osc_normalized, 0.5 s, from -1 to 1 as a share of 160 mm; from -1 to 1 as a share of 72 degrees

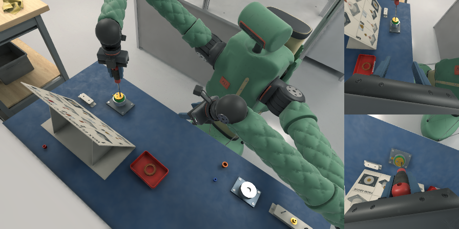R 628 -318 228, 0 0 -100, -66 76 0, 32. L 547 31 271, 1 -66 -75, -100 -1 0, 58. Base. Camera 936 283 900, -43 -36 -82, -73 68 8

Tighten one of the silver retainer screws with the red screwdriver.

[0.003, -0.003, -0.001, 0.001, 0.000, -0.768, 1.00, 0.000, 0.000, 0.000, 0.000, 0.000, 0.000, -0.06, 0.000, 0.000, 0.000]
